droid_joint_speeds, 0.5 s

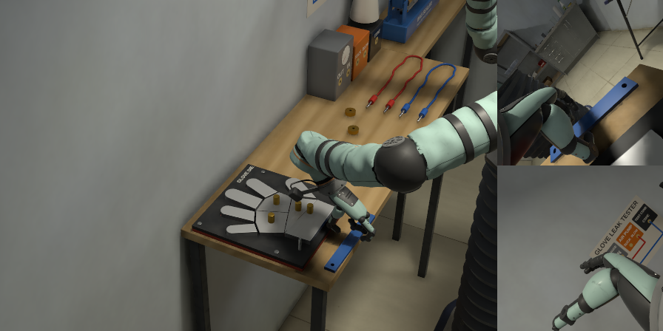R joints 44 15 -14 138 26 -91 148, 480 -73 481, 59 79 17, 81 -59 -5, 81, tips 13 -10 103, 18 89 104, 3 89 105. L joints 55 63 -74 86 138 -116 -109, 363 348 15, -1 -1 -100, 100 0 -1, 28, tips 13 -11 92, 13 -67 92, 6 -37 62. Torso joints 280. Base. Camera -44 1471 1096, 40 -69 -60, -87 -49 -2

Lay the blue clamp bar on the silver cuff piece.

[0.00, 0.00, 0.00, 0.00, 0.00, 0.00, 0.00, 0.00, 0.000, 0.000, 0.000, 0.000, 0.000, 0.000, 0.000, 0.000, 0.000, -0.02, -0.04, 0.01, -0.05, -0.04, 0.01, -0.03, 0.76, 0.001, -0.008, 0.000, 0.000, 0.005, 0.000, 0.000, 0.000, 0.000, 0.000, 0.000, 0.000, 0.000]
